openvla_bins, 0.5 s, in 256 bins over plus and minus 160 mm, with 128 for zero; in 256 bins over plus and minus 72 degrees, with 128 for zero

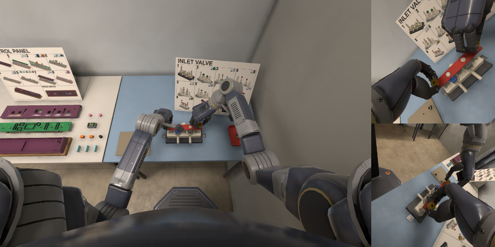R 70 5 771, 0 47 88, -95 27 -14, 16, tips 15 31 124, 24 62 126, 6 61 125, -10 42 56, -22 42 51. L -86 7 769, 0 47 88, -21 86 -46, 16, tips 15 -31 124, 23 -61 125, 6 -62 125, -10 -42 56, -22 -41 51. Base. Head 0 62. Camera 818, 0 -47 -88

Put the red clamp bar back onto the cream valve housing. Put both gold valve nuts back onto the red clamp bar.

127 130 131 128 134 140 1 128 128 128 128 128 128 128 128 128 128 128 128 128 128 128 128 131 131 128 135 141 3 128 128 128 128 128 128 128 128 128 128 128 128 128 128 128 128 128 128 128 128
